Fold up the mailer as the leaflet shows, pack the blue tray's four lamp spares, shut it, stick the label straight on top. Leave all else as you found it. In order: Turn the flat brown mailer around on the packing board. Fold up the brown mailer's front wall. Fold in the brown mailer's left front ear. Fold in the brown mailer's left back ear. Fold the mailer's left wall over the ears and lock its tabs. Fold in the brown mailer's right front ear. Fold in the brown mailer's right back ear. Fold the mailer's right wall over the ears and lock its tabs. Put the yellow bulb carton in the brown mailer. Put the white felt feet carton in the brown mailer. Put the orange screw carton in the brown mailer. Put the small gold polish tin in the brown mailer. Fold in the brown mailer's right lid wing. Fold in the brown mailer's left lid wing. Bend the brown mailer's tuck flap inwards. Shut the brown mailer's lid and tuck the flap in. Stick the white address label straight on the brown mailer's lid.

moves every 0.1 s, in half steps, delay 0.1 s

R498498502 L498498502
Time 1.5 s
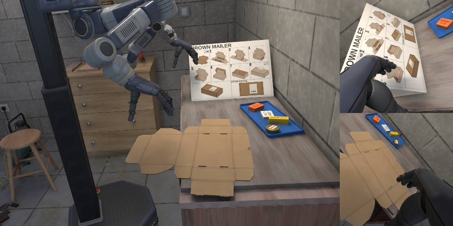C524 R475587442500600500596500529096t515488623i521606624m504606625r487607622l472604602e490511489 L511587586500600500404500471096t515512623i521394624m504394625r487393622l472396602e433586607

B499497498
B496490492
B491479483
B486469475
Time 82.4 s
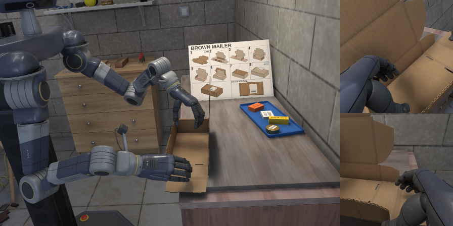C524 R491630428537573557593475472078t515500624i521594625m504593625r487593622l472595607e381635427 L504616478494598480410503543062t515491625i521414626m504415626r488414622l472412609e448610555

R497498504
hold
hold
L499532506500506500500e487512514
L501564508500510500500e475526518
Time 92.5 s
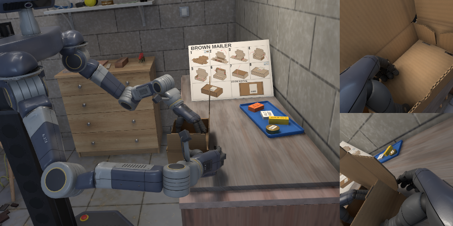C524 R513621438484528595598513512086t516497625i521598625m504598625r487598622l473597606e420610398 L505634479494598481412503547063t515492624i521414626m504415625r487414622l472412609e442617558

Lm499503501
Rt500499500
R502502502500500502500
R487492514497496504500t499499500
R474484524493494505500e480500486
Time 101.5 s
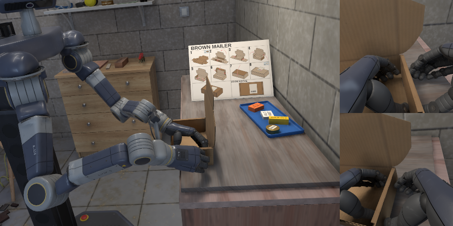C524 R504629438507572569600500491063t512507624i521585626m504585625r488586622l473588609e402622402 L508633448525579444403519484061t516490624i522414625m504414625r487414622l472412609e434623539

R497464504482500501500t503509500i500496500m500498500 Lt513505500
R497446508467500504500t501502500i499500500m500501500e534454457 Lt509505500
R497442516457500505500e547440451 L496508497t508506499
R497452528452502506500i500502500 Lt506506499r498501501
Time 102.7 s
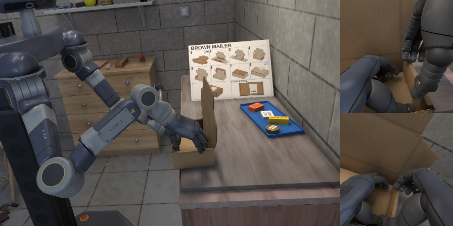C524 R503617443500597526599503490062t515508624i521585625m504586625r488586622l473588609e420604392 L507633449527578443404521483067t524496625i521414625m504414625r487413621l472412609e432624540

R498496502 Lt490497500r498502501
R496496501 Lt489496499
Lt488496499
Lt488496499r499503500
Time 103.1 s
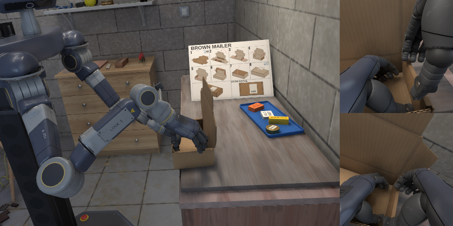C524 R503617443500597526599503490062t515508624i521585625m504586625r488586622l473588609e420604392 L507633448526578443404520483065t521495625i521414625m504414625r486413622l472412609e433624540

Lt488497499
Lt488497500
R505500497500494500500 Lr500503500
R512500488500486498500 Lt489497500r501503500
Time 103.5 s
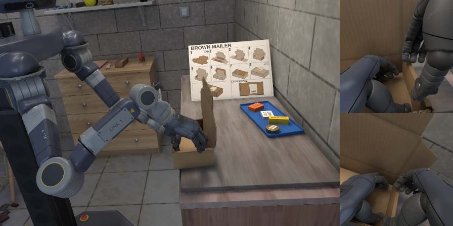C524 R503617443500597526600503491062t515508624i521585625m504586625r488586622l473588609e420604392 L507633448526578442403519483062t517492624i521414625m504415625r486414622l472412609e433624540

R512504488500488498500 Lt489498499
R505510497500494500500 Lt488499499
R500518502 Lr501501500
R499522504 Lt488499499r501500500
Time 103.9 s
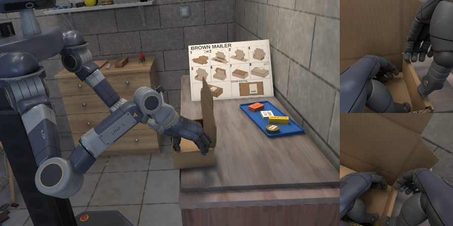C524 R505619441498596526600502498062t515508624i521585625m504586625r488586622l473588609e419604392 L507633448525578442403519483061t516491624i521414625m504414625r487416622l472412609e433624540

R499526504 L500508498504494499500
R499532504e494508501 L498500487504486499500t487500499r500498500e512488478
R499536504 L499496484502486498500t489501499
R497540504 L498498486t493502499
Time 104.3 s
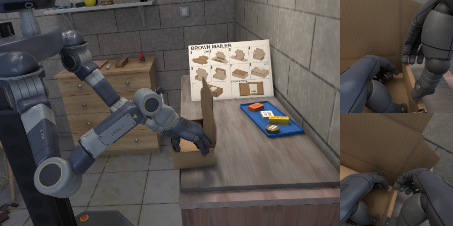C524 R505619441499596527600502498063t516507624i521584625m504586625r488586622l473588609e419604392 L506632447529578445404519477060t508489624i521414625m504414625r488415622l472412609e434622537

R497544506t498502501i499503501 L500502490502498498500t498503499
R497548506t498503501 L499504494t502503500
L500508498t505504500
Rt497504501i499505500 L499514504t507505501
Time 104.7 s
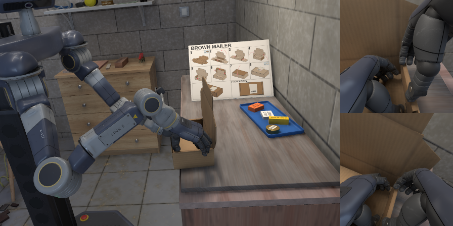C524 R505619441499596527600501498063t516506624i521583625m504586625r488586622l473588609e419604392 L506631446530578445405519476060t505489623i521414625m504415625r488414622l472412609e435621535

Rt497505501 L499514506t507505500
Ri499505500 Lt505505500
R497550506i499505500 Lt503505500
Rt497505501i498506500 Lt502504500
Rt496505501 Lt502505500
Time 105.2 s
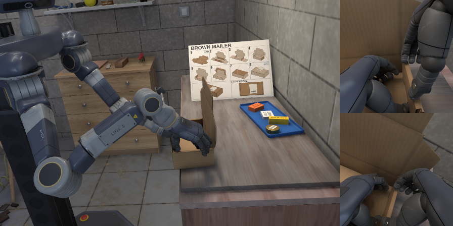C524 R505619441499596527600502498063t516507624i521584625m504586625r488586622l473588609e419604392 L506632447530579446405519475061t514491624i521414625m504414625r488414622l472412609e435622536

R497534504 L498508498t502505500
R498514502t496505500i499506500 Lt502505500
R510508492m500499500 L510508490
R524506478t497504500 L524508478t501505500
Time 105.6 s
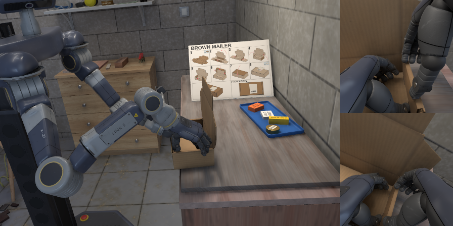C524 R505619441498596526600503498062t514508625i521585625m504587625r488586622l473588609e420604392 L507633447529579446405519476062t516492624i521414625m504415625r488414622l472412609e434622536

R533506471i499505500 L534506469
R538506470t500504500 L536506468
R538508470i500501500 L536506468t499501500
R535506472t501504499i501496500e513484498 L536506470t499499500
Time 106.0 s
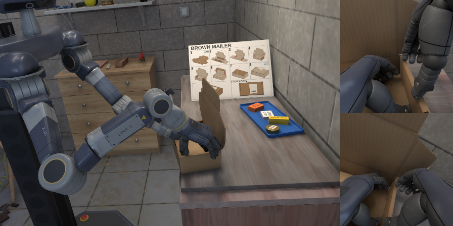C524 R513619435497596526600503498065t512508625i520591625m504585625r488586622l473588609e422602392 L514633441529579446405519476067t517497624i521414625m504414625r488414622l472412609e438618532

R526498480t502504499i501495500 L526508478t498497500
R512486492t502503500 L512510490t498496500
R500474498t502499500 L502510500t497496500
R496468499t501497500 Lt496495500
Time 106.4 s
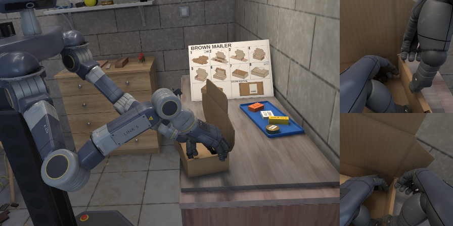C524 R517617431498596526600503498058t514512624i521586625m504585625r488586622l473588609e425598391 L518633436529578445405518476066t518496624i521414625m504414625r488414622l472412609e441613527

R495470495t501497500 L505504509505504509500
R493474491t500497500 L510496512508512524500t495495500
R493480491 L509486520508512522500t496497500
R493486493t500499500 L499476528502506511500t500500501
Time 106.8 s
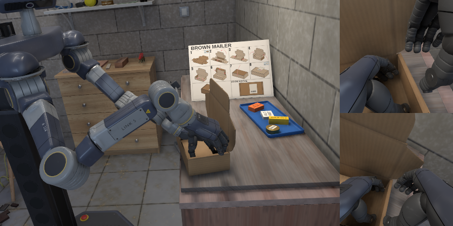C524 R516611429498596526600502498062t515509624i521586625m504585625r488586622l473588609e425596390 L519632438518583447402509482061t514491624i521414625m504415625r488413622l472412609e443611527

R495490495 L492462545t502501500
L489454563500500500500e503512543
L488446571e504510545
L484442570
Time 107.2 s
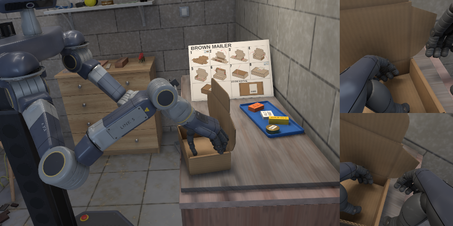C524 R516610428498596526600503498062t515508624i521586625m504585625r488586622l473588609e425595389 L518624449515584447402507483062t515491624i521414625m504415625r487414622l472412609e445612533

L480440568
L477442561
L481460541
L491482517
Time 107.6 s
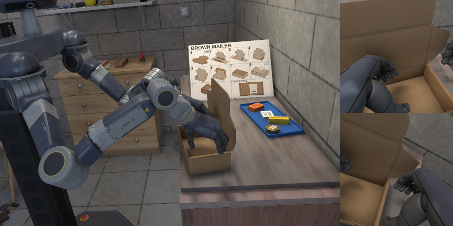C524 R516610428498596526600503498062t515508624i521586625m504585625r488586622l473588609e425595389 L513612462515583447402507483062t515492624i521414625m504415625r487414622l472412609e444615541

R498500502
hold
hold
hold
hold
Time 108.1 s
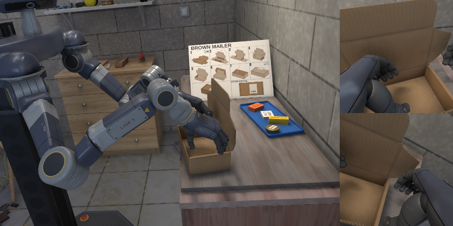C524 R516610428498596526600503498062t515508624i521586625m504585625r488586622l473588609e425595389 L513611463515584447402507483062t515492624i521414625m504415625r487414622l472412609e444615541

R495498503
hold
R498498502
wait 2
R481468507506486501500t500495500i500505500m500505500r500505500l500504499 L493490541504500499500t500506500i500495500m500494500r500495500l501497500
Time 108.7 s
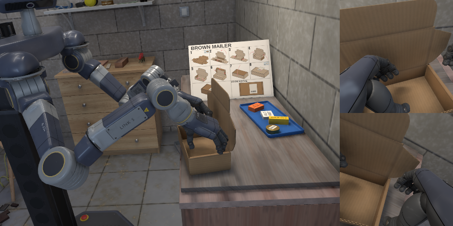C524 R516610428498596526600503498062t515508624i521586625m504585625r488586622l473588609e425595389 L513611463515584447402507483062t515492624i521414625m504415625r487414622l472412609e444615541

R459446513512472502500 L488486583510500500500t500514500i500487500m500486500r500487500l500491497
R433460521516466503500l500504499e478502488 L484494605510502500500t500520499i500483500m500480500r500480500l500487495e481520553
R418490528516466503500e463524492 L482508606508502499500l500488494e470526558
R412502527518466503500e460536497 L483512609508502499500i500493499l500492496e462530554
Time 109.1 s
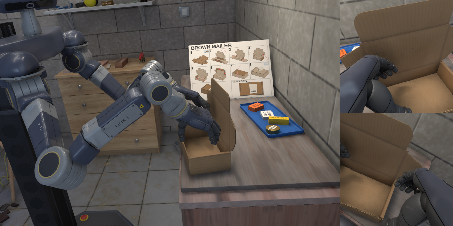C524 R507603430492594533599503515071t515504624i521590625m504590625r488591622l473592608e423594387 L511610477515586452402508484087t515504624i521402626m504402625r487402622l472404607e442618548

R418502526516468503500e465532502 L486512607508502501500i500497499e461526548
R451500516510480502500 L491508608506502501500e462520544
R483500507504492501500 L495504611506502499500e467516541
L501500612508502499500
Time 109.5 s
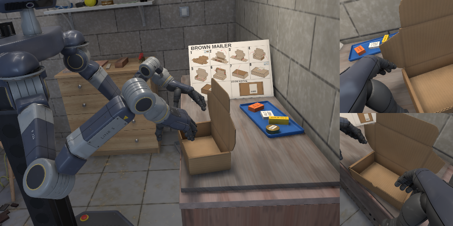C524 R492603435483590539594502535072t515504624i521591625m504590625r488591622l473592608e415601387 L508612501514589456401509486096t515512623i521396625m504394625r487393622l472396603e433623559

L505500611508502501500
L509500609506502501500
L514500608506504499500
L516500608506504499500
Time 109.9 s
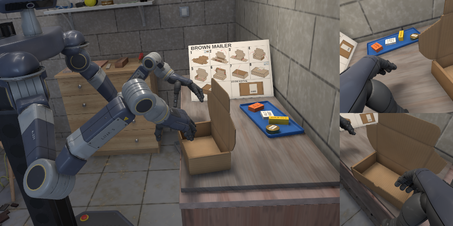C524 R491603435483590540593502536072t515504624i521591625m504590625r488591622l473592608e415601387 L509613525514591460401510488096t515512623i521397625m504394625r487393622l472396602e427625567

L513500602506502499500
L505500564
L501500520502500500500
hold
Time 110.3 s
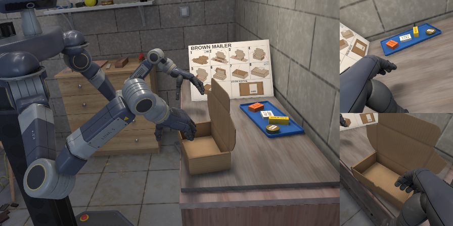C524 R491603436483590540593502536072t515504624i521591625m504590625r488591622l473592608e415601387 L512613545514592464401511490096t515512623i521397625m504394625r487393622l472396602e426625572

L498498498
hold
hold
hold
L500498500
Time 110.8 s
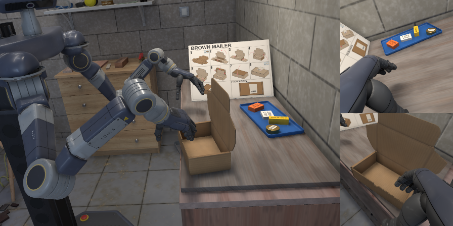C524 R491603436483590540593502536072t515504624i521591625m504590625r488591622l473592608e415601387 L512613545513592464401510490096t515512623i521397625m504394625r487393622l472396602e426624573

hold
L498498500
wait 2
B501500499
B507501494
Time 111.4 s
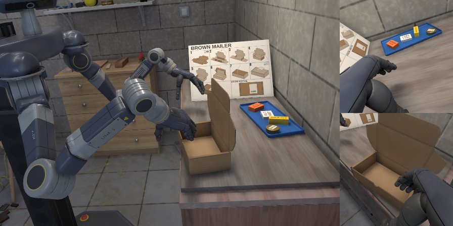C524 R491603436483590540593502536072t515504624i521591625m504590625r488591622l473592608e415601387 L512613545513592464401510490096t515512623i521397625m504394625r487393622l472396602e426624573

B518503485
B531505476
B541506468
B547506463
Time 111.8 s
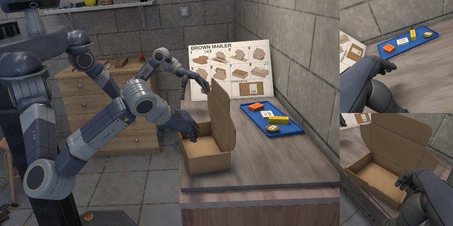C524 R495602431485590541595501532072t515504624i521591625m504590625r488591622l473592608e418601386 L520612539512592464401511494096t515512623i521397625m504394625r487393622l472396602e437624571

B550506461
B550506461
B546505463
B538505469
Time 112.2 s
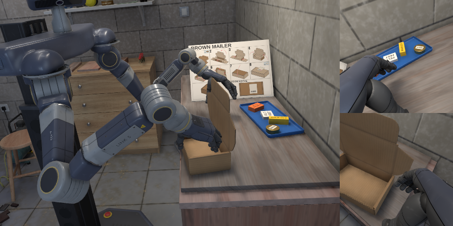C524 R509603418489590542598502521072t515504624i521591625m504590625r488591622l473592608e426601382 L547613522507592463401510506096t515512623i521397625m504394625r487393622l472396602e466624563

B529504477
B517503486
hold
hold
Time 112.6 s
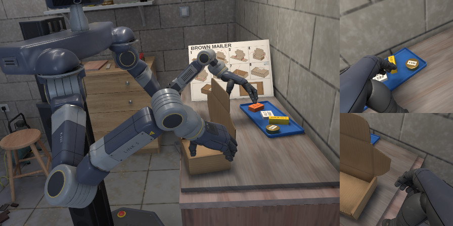C524 R517603408492590543599502514072t515504624i521591625m504590625r488591622l473592608e430601379 L562613510504592462401510513096t515512623i521397625m504394625r487393622l472396602e484624557

hold
hold
hold
hold
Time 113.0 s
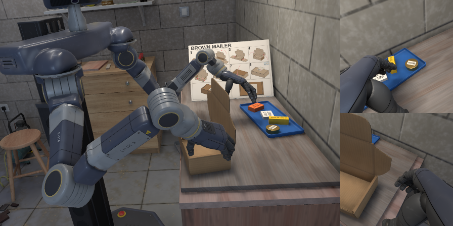C524 R515603409493590543599502514072t515504624i521591625m504590625r488591622l473592608e430601379 L561612510505592462401511513096t515512623i521397625m504394625r487393622l472396602e484624557

hold
hold
hold
hold
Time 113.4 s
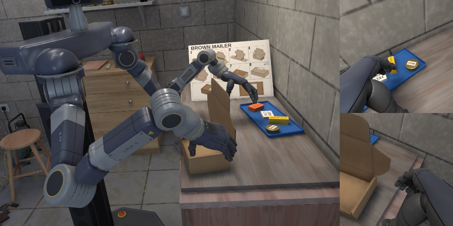C524 R516603409492590543599502514072t515504624i521591625m504590625r488591622l473592608e430601379 L561613510505592462401510513096t515512623i521397625m504394625r487393622l472396602e484624557

hold
hold
hold
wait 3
L540502493511504496500
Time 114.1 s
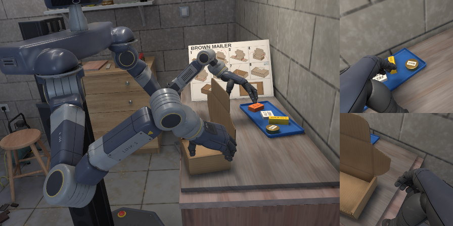C524 R516603409492590543599502514072t515504624i521591625m504590625r488591622l473592608e430601379 L561613510505592462401510513096t515512623i521397625m504394625r487393622l472396602e484624557

L582506484519506493500
L599506481523506494500
L599502479524506492500
L597502480522508490500
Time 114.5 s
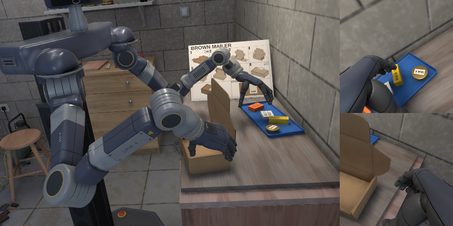C524 R516603409492590543599502514072t515504624i521591625m504590625r488591622l473592608e430601379 L579614507506597475402511519096t515512623i521397625m504394625r487393622l472396602e494617556

L593508482522508490500
L576526485524506490500
L555538487524506490500
L527528495516504493500
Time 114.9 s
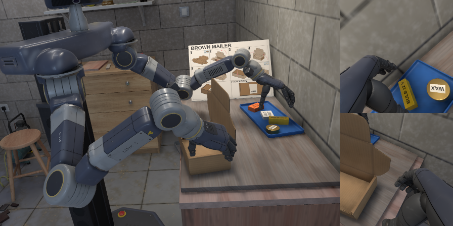C524 R516603409492590543599502514072t515504624i521591625m504590625r488591622l473592608e430601379 L597618504511599492405513527096t515512623i521397625m504394625r487393622l472396602e505606551

L506510499
hold
hold
L499516506t500495501i500502500m500505500r500504500l500503502
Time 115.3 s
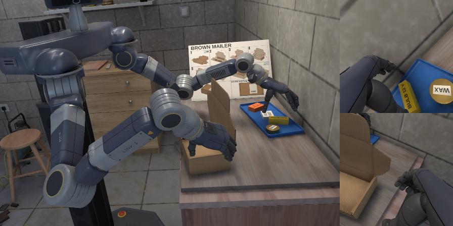C524 R516603409492590543599502514072t515504624i521591625m504590625r488591622l473592608e430601379 L599621503514599496405514528096t515512623i521397625m504394625r487393622l472396602e506605550

L500534510t500492502i500501500m500502500r500506500e492508509
L501538508t500490502i500501500m500502500
L499532506t500498501i500495499m500501501
L498530502t500496501i500497499m500502500
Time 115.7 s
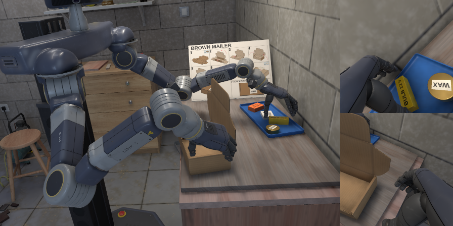C524 R516603409492590543599502514072t515504624i521591625m504590625r488591622l473592608e430601379 L600627505514599496405514528089t515504625i521403627m504397625r487399622l472399604e504607551

L498526502t500504499m500503500
L498514500t500499500i500497499m500500499
Lt500497500i500497499m500501500
L498500502t500502500
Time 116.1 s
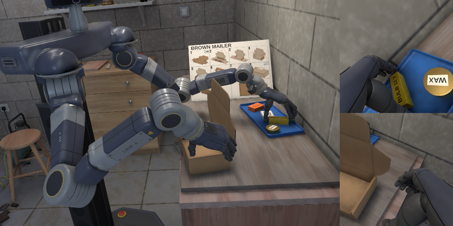C524 R516603409492590543599502514072t515504624i521591625m504590625r488591622l473592608e430601379 L600632505514599496405514528089t515505625i521402627m504399625r487399622l472399604e503609551

Li500496498
Li500496499
Li500496499
Lt500493500i500502499m500508500r500508500l500506503
Lt500489500i500508499m500512500r500511500l500509504
